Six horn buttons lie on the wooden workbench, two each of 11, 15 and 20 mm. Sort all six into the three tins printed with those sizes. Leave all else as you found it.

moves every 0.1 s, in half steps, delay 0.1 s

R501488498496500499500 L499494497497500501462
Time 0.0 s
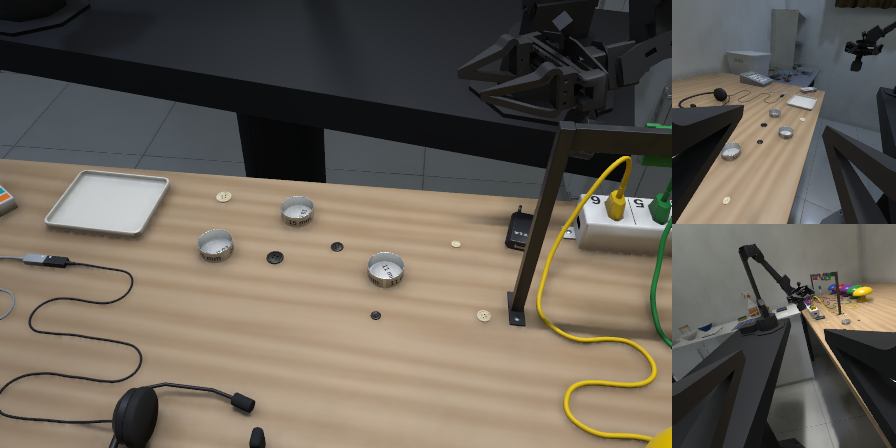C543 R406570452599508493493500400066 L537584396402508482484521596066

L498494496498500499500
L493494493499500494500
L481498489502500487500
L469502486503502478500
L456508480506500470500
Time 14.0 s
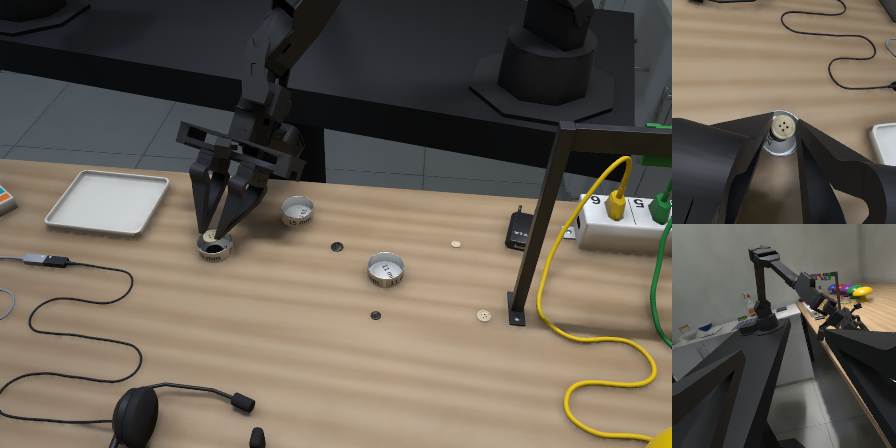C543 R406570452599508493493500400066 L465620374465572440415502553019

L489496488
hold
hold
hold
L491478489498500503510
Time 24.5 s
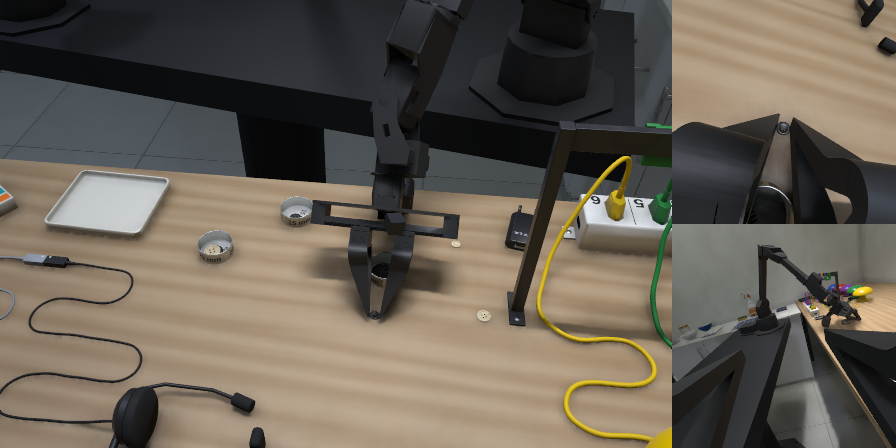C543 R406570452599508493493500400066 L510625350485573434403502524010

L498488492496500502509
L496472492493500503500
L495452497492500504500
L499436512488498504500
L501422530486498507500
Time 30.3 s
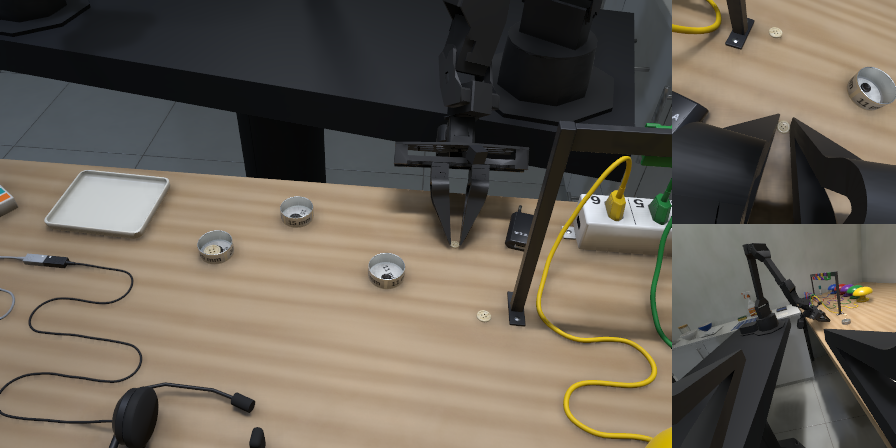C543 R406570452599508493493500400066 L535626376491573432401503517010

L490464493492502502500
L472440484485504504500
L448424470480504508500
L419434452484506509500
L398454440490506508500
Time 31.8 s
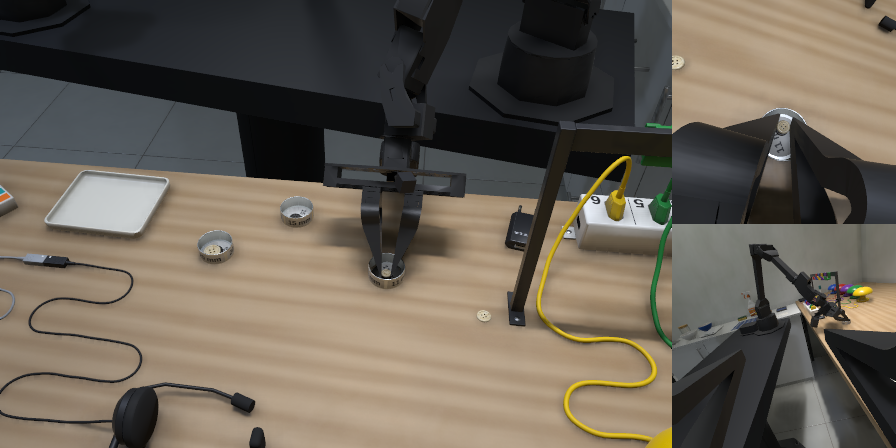C543 R406570452599508493493500400066 L513623363487575435402502522010

L496486488498498503506
hold
hold
hold
L496484488495500504500
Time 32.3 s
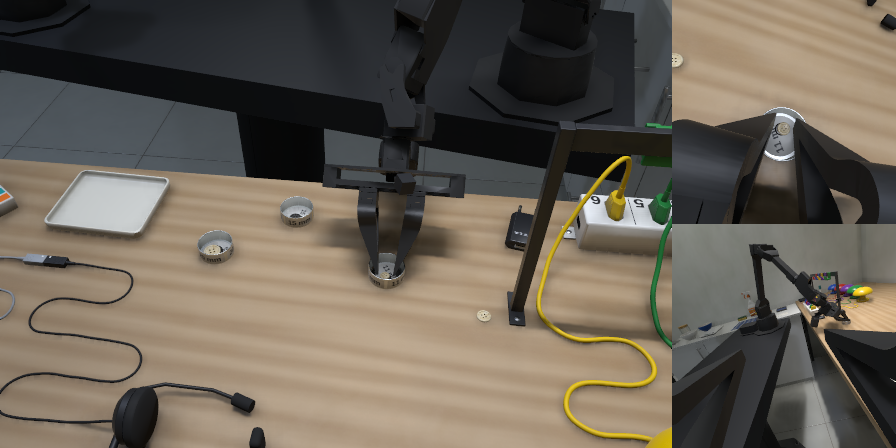C543 R406570452599508493493500400066 L513623363487576436402502521016

L495470489491500503500
L498456492488500504500
L510444490482492505500
L519440486479484505500
L536450476478472504500
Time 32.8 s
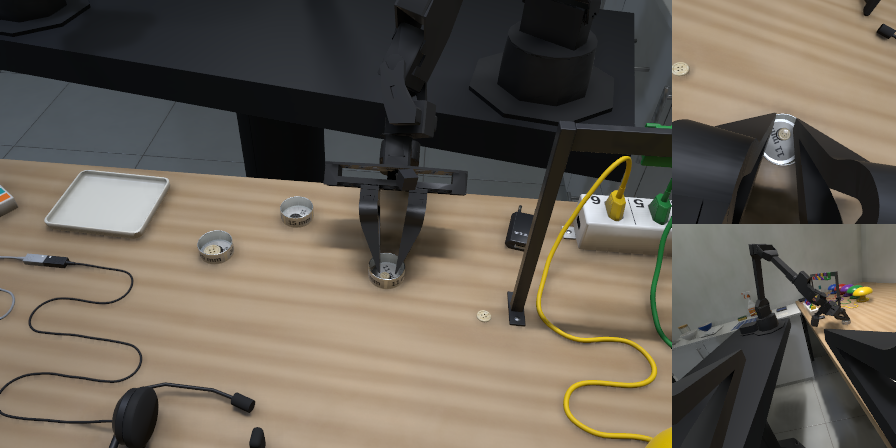C543 R406570452599508493493500400066 L515620362489573432402502518016

L547464467481464504500
L557472462483460503500
L564480459487456501500
L569488455492454502500
L565492455493454503500
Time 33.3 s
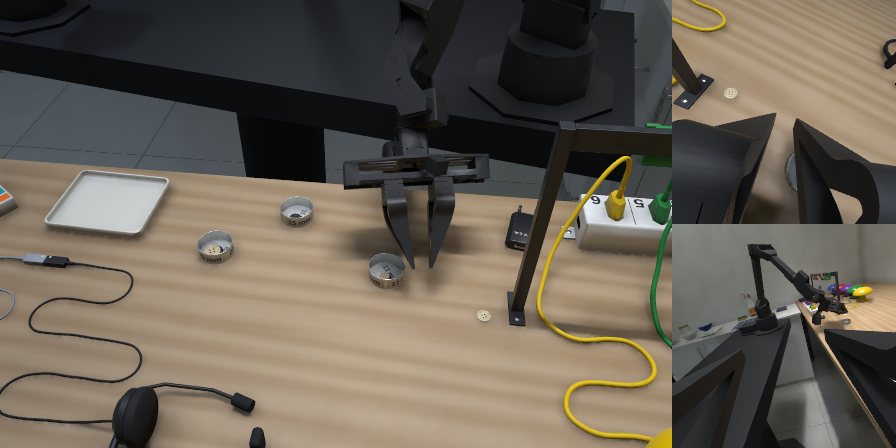C543 R406570452599508493493500400066 L525616357506566425400503494016

L561494457495456504500
L553498461498462503500
L542506466502470504500
L529514471505478506500
L517516478507486507500
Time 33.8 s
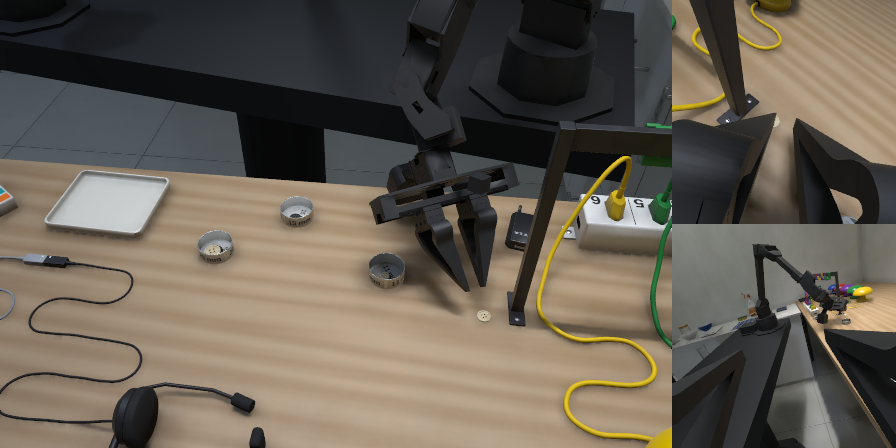C543 R406570452599508493493500400066 L536619351525566429405502469016

L507512483505492506500
hold
hold
hold
hold
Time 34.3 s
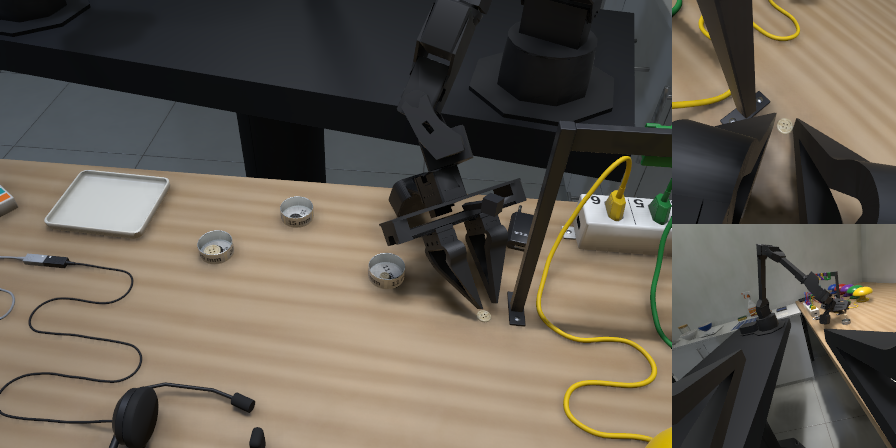C543 R406570452599508493493500400066 L538622350527570434406502465016

L498492484498500503507
L499498480
L501500477501500503500
L501500477501500503500
L499500480
L498502484499500502500
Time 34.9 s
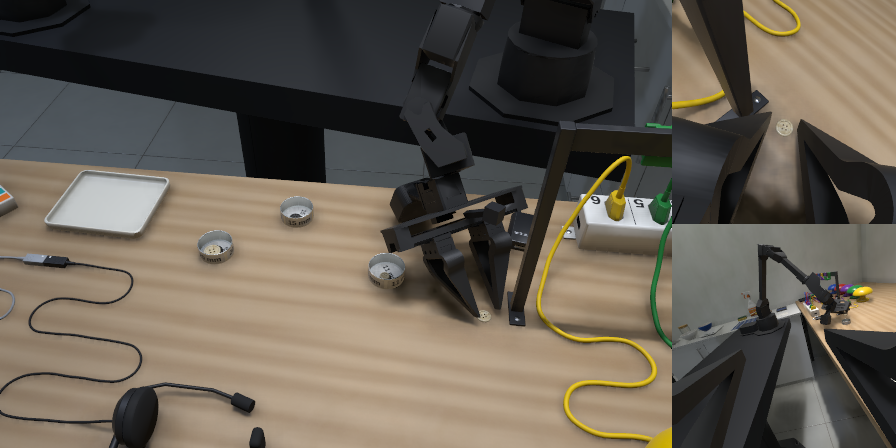C543 R406570452599508493493500400066 L538624349526571435406502465023

L497498491
L497498493
hold
hold
L497494493500502500497
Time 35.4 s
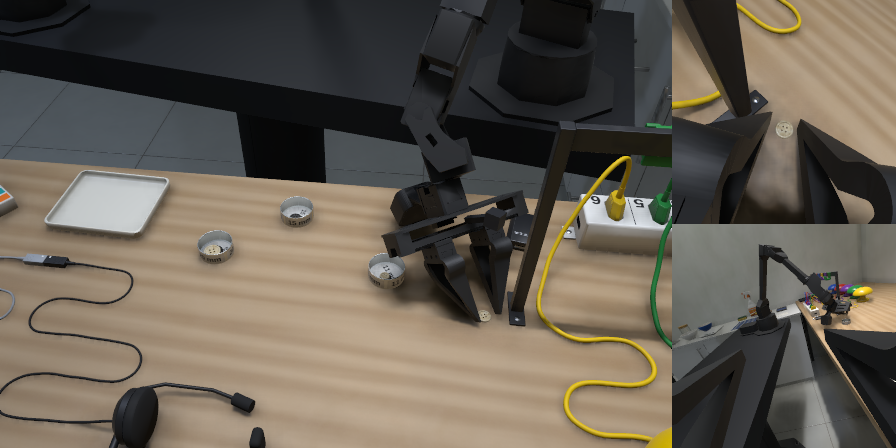C543 R406570452599508493493500400066 L538625349526571435406502465022

L496492492499502502500
hold
L498492492499498502497
hold
L500492493497498501497
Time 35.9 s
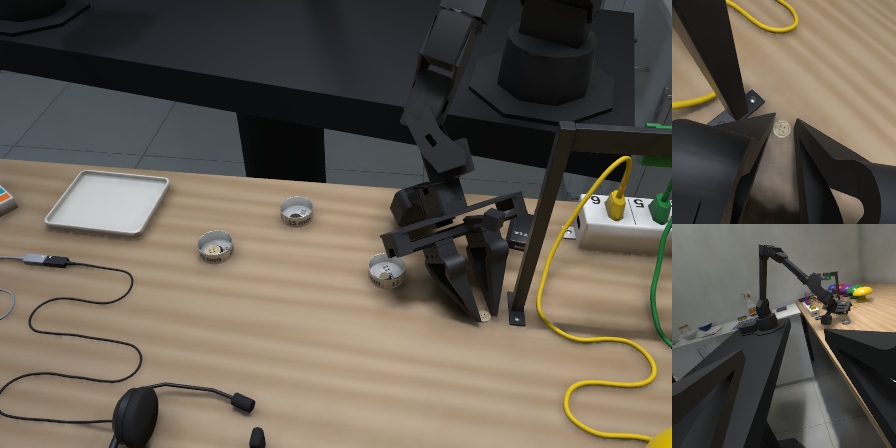C543 R406570452599508493493500400066 L538625349525572435406502466017

hold
hold
hold
L496472495494500501500
L491452496490502500500
L474432509484510499500
